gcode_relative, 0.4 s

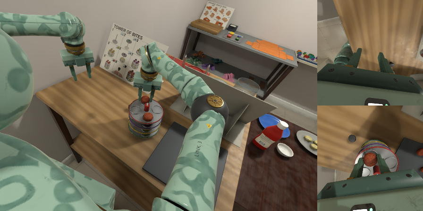R 568 -32 151, 0 0 -100, 33 -94 0, 39. L 529 263 179, 0 1 -100, 81 -59 0, 49. Base. Camera 98 -188 605, 70 13 -70, 34 -93 16

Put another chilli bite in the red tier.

T1 G91 G1 X-0.7 Y0.3 Z-6.7 A0.0 B0.0 C0.0 S52.3
